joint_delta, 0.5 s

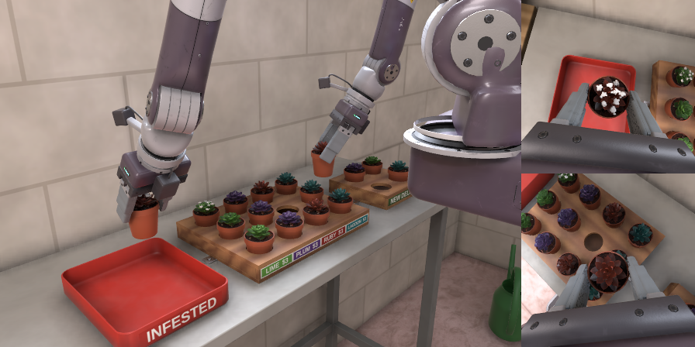R joints 0 30 32 103 109 26 24, 477 -96 1011, 35 42 -84, 77 -64 0, 57. L joints 29 30 38 93 126 21 26, 505 358 1010, 58 -2 -82, -3 -100 0, 57. Torso joints 851. Camera -124 688 1297, 68 -66 -32, -70 -71 -2

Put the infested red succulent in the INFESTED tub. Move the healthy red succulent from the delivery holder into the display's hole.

R467506497487517489515497 L504561456465452491547497
